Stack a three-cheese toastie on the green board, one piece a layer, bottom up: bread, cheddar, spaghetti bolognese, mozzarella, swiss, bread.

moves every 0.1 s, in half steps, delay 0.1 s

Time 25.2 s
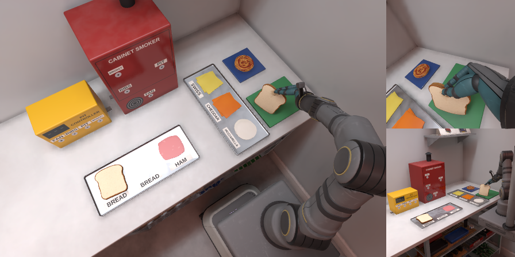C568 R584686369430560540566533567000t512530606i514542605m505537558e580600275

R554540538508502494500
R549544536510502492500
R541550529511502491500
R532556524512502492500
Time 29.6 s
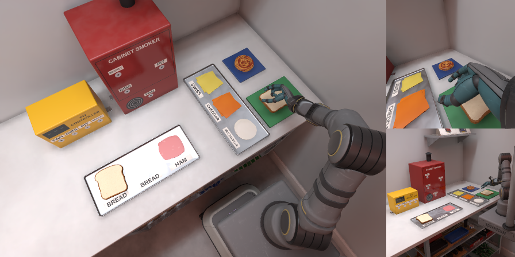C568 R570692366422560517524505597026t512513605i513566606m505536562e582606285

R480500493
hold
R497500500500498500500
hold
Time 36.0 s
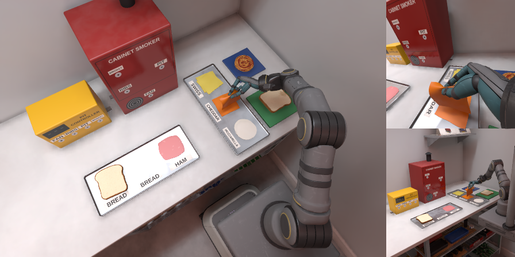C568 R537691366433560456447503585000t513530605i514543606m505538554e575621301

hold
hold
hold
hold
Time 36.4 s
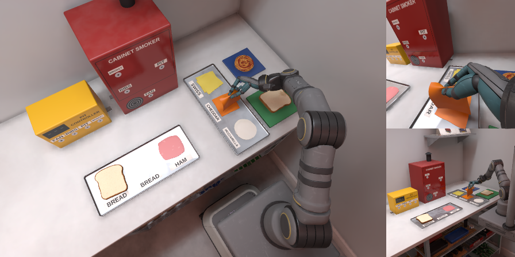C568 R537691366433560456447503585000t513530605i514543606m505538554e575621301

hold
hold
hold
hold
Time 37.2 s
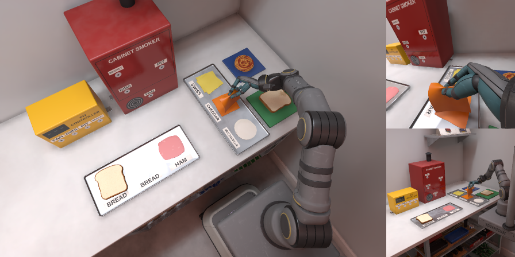C568 R537691366433560456447503585000t513530605i514543606m505538554e575621301

hold
hold
hold
hold
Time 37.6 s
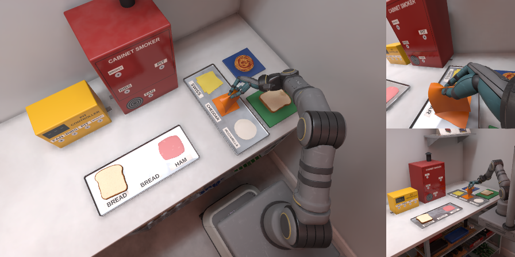C568 R537691366433560456447503585000t513530605i514543606m505538554e575621301

hold
hold
hold
hold
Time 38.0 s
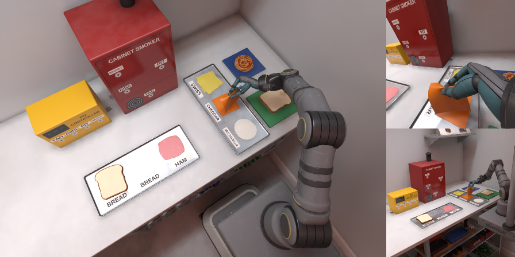C568 R537691366433560456447503585000t513530605i514543606m505538554e575621301

hold
hold
hold
hold
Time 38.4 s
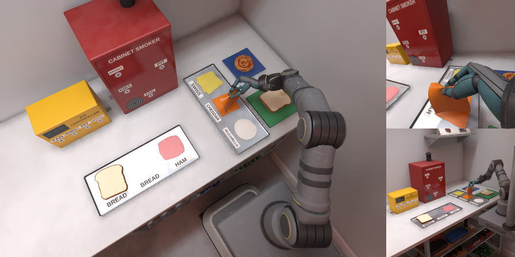C568 R537691366433560456447503585000t513530605i514543606m505538554e575621301

hold
hold
hold
R514498499499514499500
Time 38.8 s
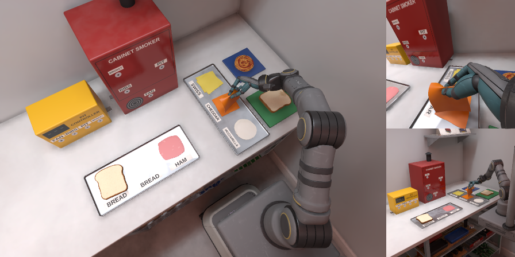C568 R537691366433560456447503585000t513530605i514543606m505538554e575621301

R528496499497530497500
R541494496494542497500
R545494495494546497500
R548494495494548497500
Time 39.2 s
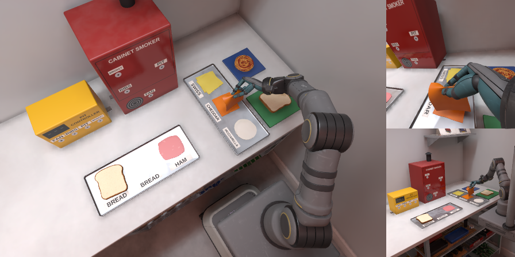C568 R542690366427560468464505593000t513530605i514543606m505538554e576615296

R548496495494548497500
R548496495494548497500
R546496493493548499500
R545498495493548499500
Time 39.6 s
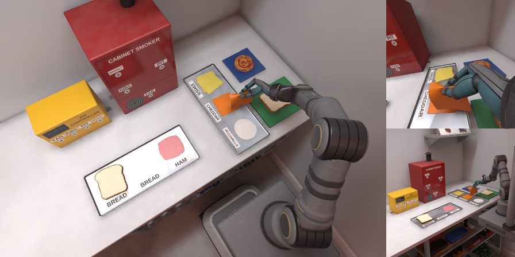C568 R548689366422560485488508599000t513530605i514544606m505538554e577610291

R545498495494548500500
R545498495494548500500
R545498495494548500500
R544498493494548500500
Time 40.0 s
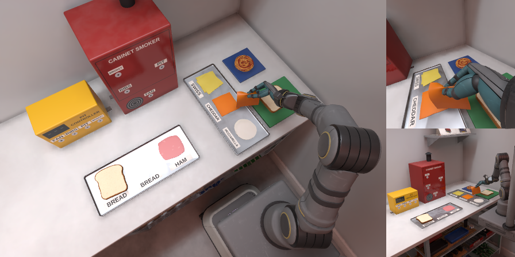C568 R556689366420560505515512598000t512530605i514544606m505538554e577606285

R542498495494548500500
R542500495493548502500
R544500496493548502500
R544500496493548502500
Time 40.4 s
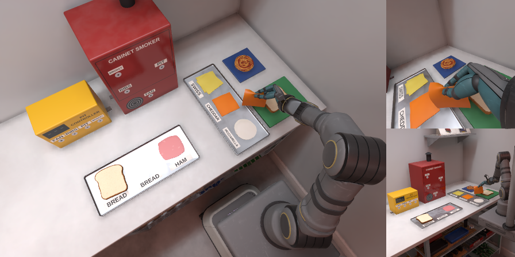C568 R563689366424560525541515590000t512530605i514544606m505538554e576602279

R542500495493548502500
R542500495494548503500
R544502496494548503500
R547506499494548503500
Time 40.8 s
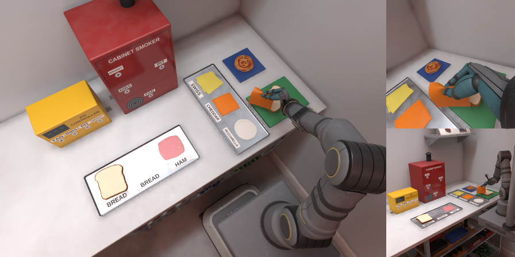C568 R571689366432560542563519575000t512530605i514544606m505538554e575600274

R551510503494546503500
R552520511497536503500
R554532521500524500500
R555536531507514493500
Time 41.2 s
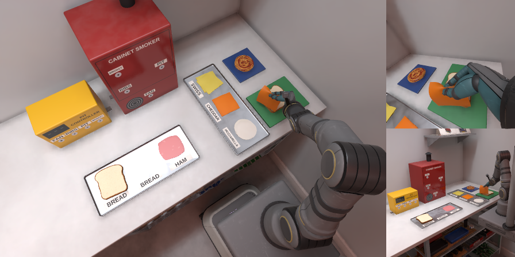C568 R579691367443560556579522558000t511531605i514544606m505538554e573600274

R556540534512508487500
R551542533516502482500
R547544529516500479500
R538544524516500479500
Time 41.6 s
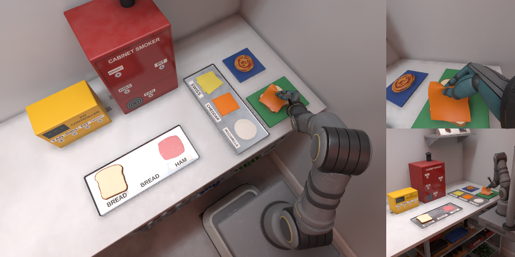C568 R588698372449560562582513555000t511531605i514544606m505538554e572605283

R531538520515502481500
R518526513509502487500
R510514507
hold
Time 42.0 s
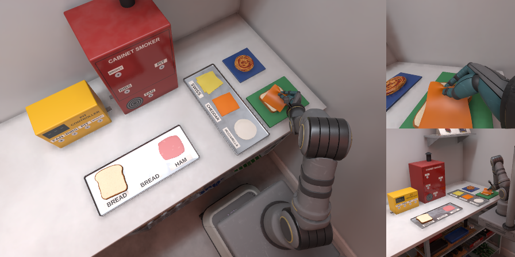C568 R593703375455560566583501556000t512531605i514544606m505538554e570612292

hold
hold
R499498501
R499496501t502503499i501497499m500499502
R499494501t501491500i499511501m500500505
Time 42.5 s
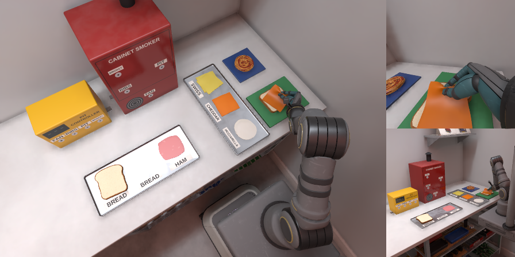C568 R593704376456560567583500555000t512531605i514544606m505537554e570612293

R500490500t501483500i499521500m500501506
R501478501t501483499i499522499m500500505
R504460504t500489500i499514499m500500502
R502438504500498500500m500500501
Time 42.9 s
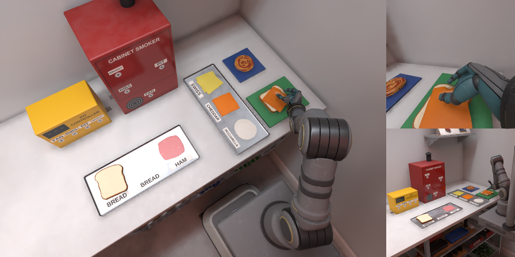C568 R593701376456560567583500555022t513515605i513563606m505537560e570611292

R496426510503496500500t500499500i500501500m500499502
R479436538507488498500
R461458570511478497500
R450484597514470496500
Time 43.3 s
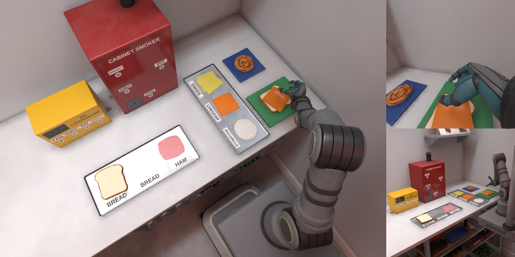C568 R592691379453559566581499558025t513513605i513566605m505536562e571606286

R449502605514468496500
R455510592513472498500
R463510571511478499500
R477506544
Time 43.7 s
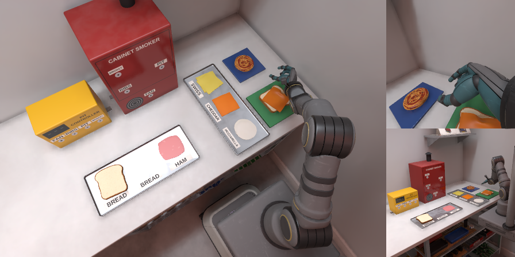C568 R583691396443555561569492572025t513513604i513566605m505536562e573615295

hold
R496502507
hold
hold
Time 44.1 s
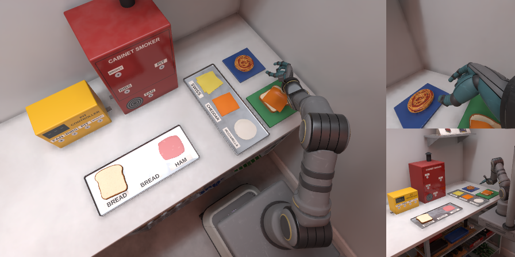C568 R581691399441553561567491573025t513513604i513566605m505536562e574616297

hold
Rt500498500i500502500
Rt500488501i500514499m499503510
Rt500473497i502530493m498523529
Rt499464489i504537486m498556532
Rt499468485i505529486m499568517
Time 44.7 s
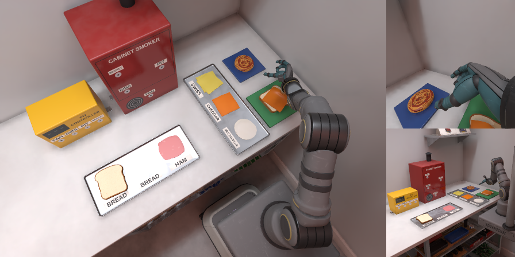C568 R581691399441553561567491573058t513496604i514587602m504546584e573617297

Rt499480486i503517490m500550501
Rt501491492i502507495m500524494
Rm500510495
hold
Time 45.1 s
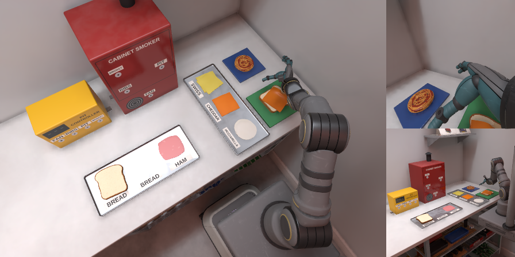C568 R581691399441553561567491573080t512470590i518609590m503606593e573617297

R493502507t500505505i500495505m500495505
R480508519t500510508i500489509m500489509
R461516540501498499500t500507507i500499501m500500499
R439526561t500504502i500498501m500500499
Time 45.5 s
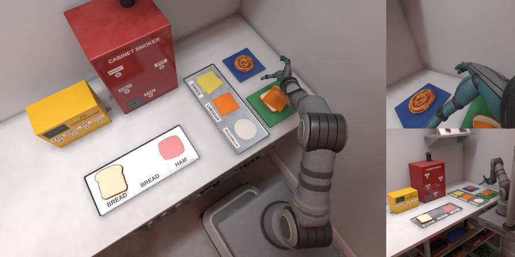C568 R579692401441553561567491573080t513477596i518603596m503603597e572618299

R425532578t500498498i500495503m500496503e461562540
R414536587t500499499i500495504m500496504
R417542584t500501500i500496503m500496503
R427548572t500502502i500498502m500497502
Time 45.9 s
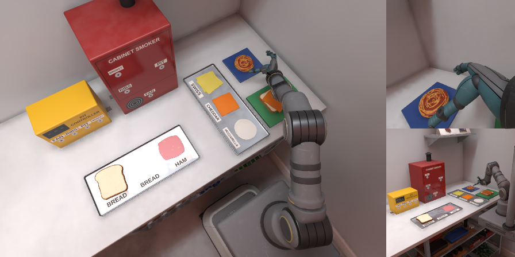C568 R568697413441554560567490574080t513476596i518600598m503601598e568626304

R445556552t500502502i500498501
R465562533
R482558516t500502501
R495548506t500502500i500497501m500498500
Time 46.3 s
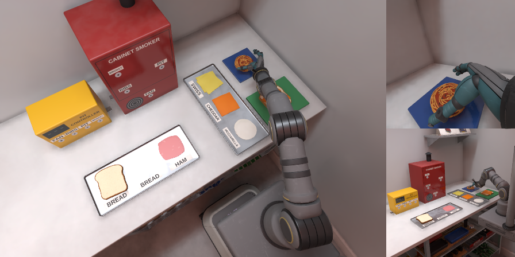C568 R559708421441554560567490574080t513479598i518598599m503599600e563642310

R499532501t500499499i500501500m501500500
Rt500501500i500501500m500501500
Rm500501500
Rt500501501
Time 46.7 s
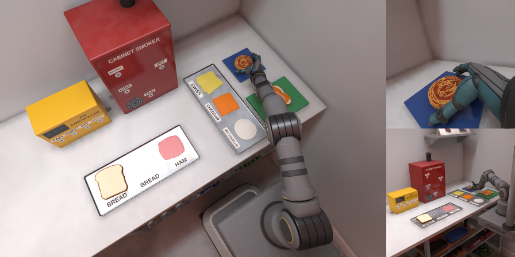C568 R558712422441553561567490574080t513480598i518598599m504599600e563645311

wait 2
Rt500505503i500493504m500494504
Rt500510505i500488506m500489505
Rt500510505i500487506m500488504
Rt500510504i500487503m500488502
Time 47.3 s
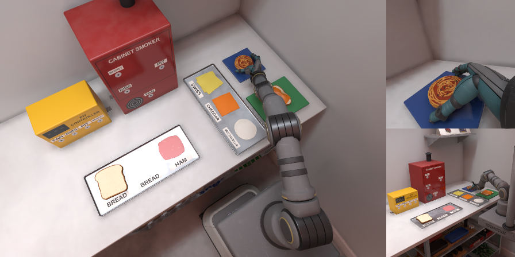C568 R558712422441553561567490574080t513484601i518593602m504594603e563645311

Rt499512502i500491501m500489501
Rt499511501m500488500
Rt499499500i500496500m500499501
Rt499505501i500499500m500499500
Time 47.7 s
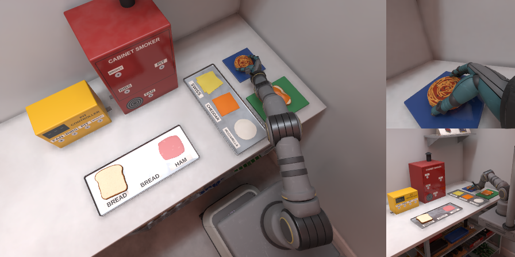C568 R558712422441553561567490574078t514492603i518580605m504585605e563645311

Rt499511502i500496500m500496500
Rt499517503i500494501m500494501
Rt499517503i500493501m500493501
Rt499515502
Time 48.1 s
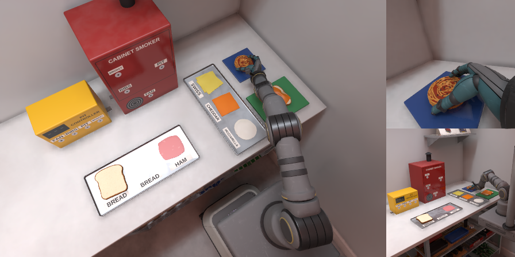C568 R558712422441553561567490574076t514494604i518578605m503587605e563645311

R500500500
R500498500t499513501
R500496500
R500494500
R500494500
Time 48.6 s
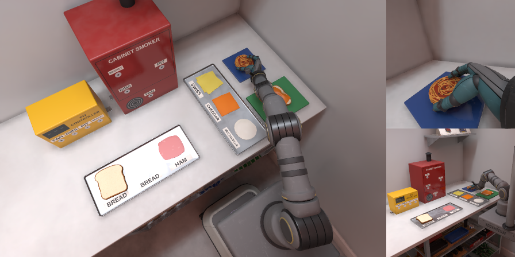C568 R558711421441553561567490574071t514498605i519574606m503589605e563644311

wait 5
R501498501
hold
hold
R501498499
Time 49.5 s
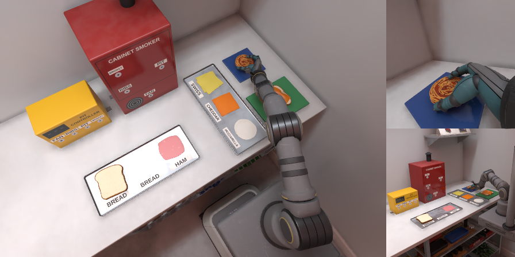C568 R558711422441553561567490574069t513498605i518572606m503589605e563644310

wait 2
R500498500
R500496500t500509501
R500488500t500507501i500501500m501492501
R500476500t500505501i500502500
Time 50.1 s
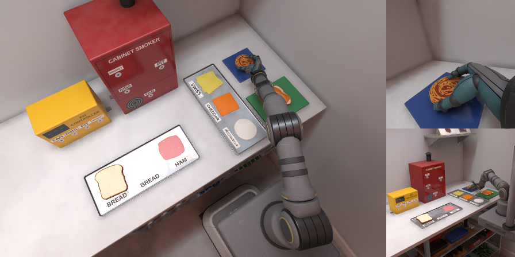C568 R559710422441553561567490574069t513498605i518572606m503589605e563643310

R500460500i500503500m501493501
R503444497t500505501
R513440479499498499500
R526442456499496499500t500505500i500502499e511428473
